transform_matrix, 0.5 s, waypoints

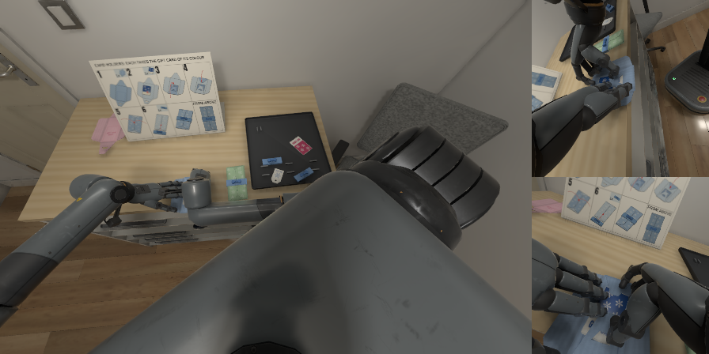R 491 0 867, 15 31 -94, 79 -61 -8, 33, tips 17 13 111, 27 81 112, 6 44 75, -13 40 66. L 501 138 876, 3 25 -97, 1 97 25, 48, tips 71 -87 87, 34 -146 93, 6 -157 97, -22 -148 93. Base. Camera 99 -38 1529, 36 -28 -89, -61 -79 0
right matrix: 0.598 0.788 0.147 0.491 0.727 -0.610 0.315 0.000 0.338 -0.081 -0.938 0.867; gripper: 0.033; thumb: 0.017 0.013 0.111; index: 0.027 0.081 0.112; middle: 0.006 0.044 0.075; ring: -0.013 0.040 0.066
left matrix: -1.000 0.010 0.028 0.501 0.017 0.968 0.249 0.138 -0.025 0.249 -0.968 0.876; gripper: 0.048; thumb: 0.071 -0.087 0.087; index: 0.034 -0.146 0.093; middle: 0.006 -0.157 0.097; ring: -0.022 -0.148 0.093
base: 0.000 0.000 0.000

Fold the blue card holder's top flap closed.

right matrix: 0.601 0.787 0.140 0.492 0.727 -0.610 0.315 0.000 0.333 -0.087 -0.939 0.864; gripper: 0.034; index: 0.027 0.084 0.114; middle: 0.006 0.044 0.074
left matrix: -1.000 0.012 0.029 0.502 0.019 0.968 0.249 0.139 -0.025 0.250 -0.968 0.873; gripper: 0.047; middle: 0.006 -0.156 0.098; ring: -0.022 -0.147 0.093
